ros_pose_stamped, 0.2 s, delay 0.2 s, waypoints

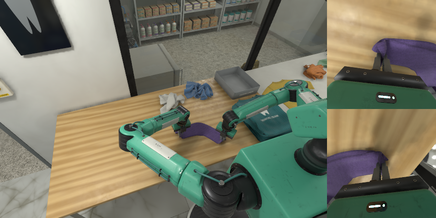R 439 -85 26, 0 0 -100, -84 -54 0, 5. L 564 158 26, 0 -1 -100, 2 -100 1, 7. Base. Camera -24 441 990, 64 -19 -74, -30 -95 -2
right_pose: {position: {x: 0.4393, y: -0.0849, z: 0.0259}, orientation: {x: 0.877, y: -0.480, z: -0.001, w: 0.002}}
right_gripper: {position: 0.0046}
left_pose: {position: {x: 0.5642, y: 0.1579, z: 0.0264}, orientation: {x: 1.000, y: 0.009, z: -0.001, w: 0.004}}
left_gripper: {position: 0.0066}
base: {forward: 0.0000, left: 0.0000, turn_left: 0.000}

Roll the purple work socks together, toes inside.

right_pose: {position: {x: 0.4391, y: -0.0843, z: 0.0239}, orientation: {x: 0.878, y: -0.479, z: 0.000, w: 0.000}}
right_gripper: {position: 0.0000}
left_pose: {position: {x: 0.5629, y: 0.1610, z: 0.0241}, orientation: {x: 1.000, y: 0.012, z: -0.004, w: 0.003}}
left_gripper: {position: 0.0096}
base: {forward: -0.0005, left: -0.0002, turn_left: 0.000}
